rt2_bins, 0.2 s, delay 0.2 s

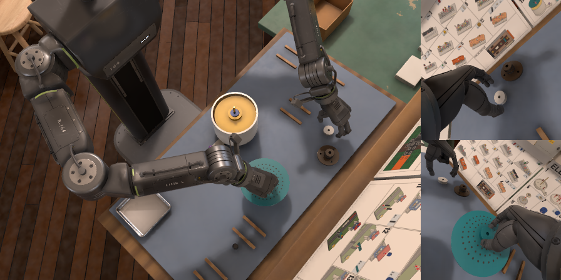R 626 -10 940, -6 16 -98, 92 38 0, 15, tips 13 20 105, 13 58 105, 6 37 58, -8 33 52, -17 33 47. L 656 247 902, 0 0 -100, -100 0 0, 51, tips 12 -8 104, 20 -71 105, 5 -72 106, -8 -33 56, -18 -32 50. Base. Camera 775 -229 1904, -33 20 -92, 72 69 -11

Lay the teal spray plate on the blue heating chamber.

0 116 133 151 128 128 128 254 128 130 128 128 126 128 128 128 127 128 129 127 128 129 127 128 128 128 128 128 128 92 128 128 128 128 128 128 128 128 128 128 128 128 128 128 128 128 128 128
